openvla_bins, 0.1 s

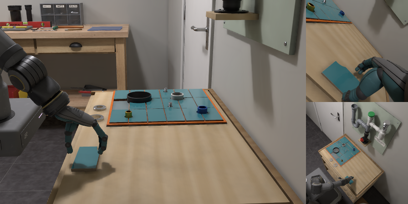R -161 111 806, 2 95 31, 100 -3 2, 60, tips 13 3 105, 18 75 105, 4 76 105. Base. Camera 406, 0 -95 -31

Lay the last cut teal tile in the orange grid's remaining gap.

128 128 128 128 128 128 189 128 128 128 128 128 128 128 128 128 128 128 128
